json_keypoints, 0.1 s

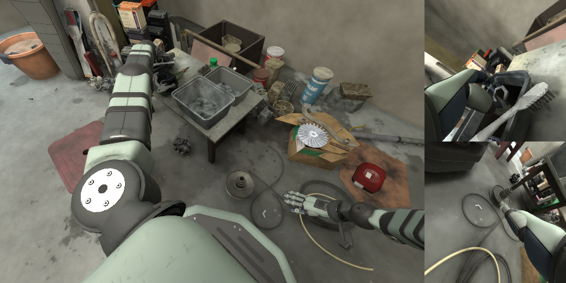R 448 -91 101, 1 -6 -100, -8 100 -6, 24, tips 47 87 63, 22 118 84, 4 129 86, -15 122 81. L 524 787 291, 24 22 -94, -50 -81 -32, 30, tips 13 -18 104, 20 -60 105, 5 -60 105, -8 -36 47. Head 43 56. Camera 105 50 806, 41 38 -83, 68 -73 0
{"right": {"points": [447.0, -83.7, 220.5, 450.0, -112.8, 102.0, 446.5, -69.0, 99.4], "thumb": [46.7, 87.0, 62.7], "index": [22.2, 118.5, 84.1], "middle": [3.6, 128.7, 86.0], "ring": [-15.0, 121.7, 81.5]}, "left": {"points": [495.6, 759.6, 404.4, 511.9, 766.5, 283.2, 536.7, 806.7, 299.0], "thumb": [12.9, -17.6, 104.2], "index": [20.3, -60.4, 105.5], "middle": [5.1, -59.5, 105.3], "ring": [-8.3, -36.1, 46.6]}, "head": [0.750, 0.978]}

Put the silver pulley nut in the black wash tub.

{"right": {"points": [447.0, -83.9, 220.4, 450.0, -113.0, 101.9, 446.5, -69.0, 99.3], "thumb": [46.8, 86.9, 62.8], "index": [22.5, 121.3, 80.2], "middle": [3.7, 128.9, 85.9], "ring": [-15.0, 121.2, 81.8]}, "left": {"points": [495.8, 760.0, 402.7, 515.7, 772.7, 283.7, 533.3, 801.2, 295.0], "thumb": [12.9, -19.6, 104.2], "index": [20.3, -59.4, 105.5], "middle": [5.1, -58.6, 105.3], "ring": [-8.3, -36.1, 46.5]}}
